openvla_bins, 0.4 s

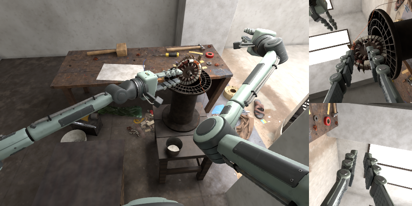R 388 -285 699, 11 -54 83, 12 -82 -55, 15. L 80 -98 630, 79 -29 54, -12 79 60, 27. Camera 1091, 0 -70 -71

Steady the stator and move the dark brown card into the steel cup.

85 146 109 113 143 34 32 136 129 137 122 129 107 59
